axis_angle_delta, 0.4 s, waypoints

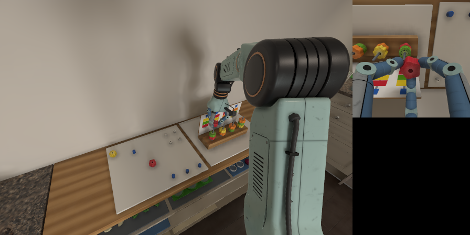R 444 -240 186, 0 1 -100, 51 86 0, 28, tips 0 -23 146, 19 11 146, -19 11 146. Base. Head -27 39. Camera 46 171 662, 69 -35 -63, -45 -89 0

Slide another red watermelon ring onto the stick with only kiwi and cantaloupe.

position: -0.5 -9.5 2.2; gripper: 1.3; thumb: 0.0 0.7 -0.2; index: -0.9 -0.6 -0.3; middle: 0.9 -0.6 -0.4
base: 0.0 0.0 0.0
